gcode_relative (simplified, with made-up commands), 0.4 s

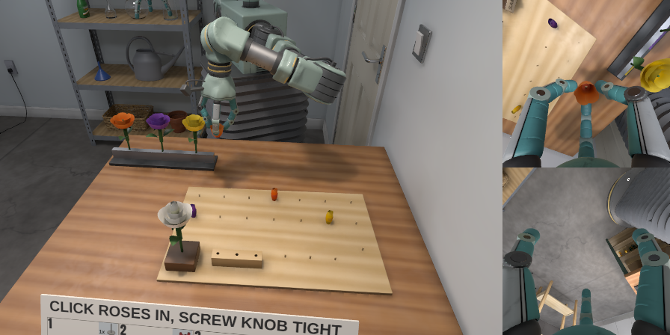R 348 -399 343, 0 0 -100, 0 100 0, 142, tips 0 -82 147, 71 41 147, -71 41 147. L 299 490 213, 10 0 -99, 64 -77 7, 32, tips 0 24 146, 21 -12 147, -21 -12 147. Base. Camera 492 1307 672, -28 -76 -58, -94 34 0

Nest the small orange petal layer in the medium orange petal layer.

T1 G91 G1 X0.3 Y-0.3 Z-0.2
T2 G91 G1 X62.7 Y-65.9 Z10.1 A0.0 B0.0 C0.0 S17.1
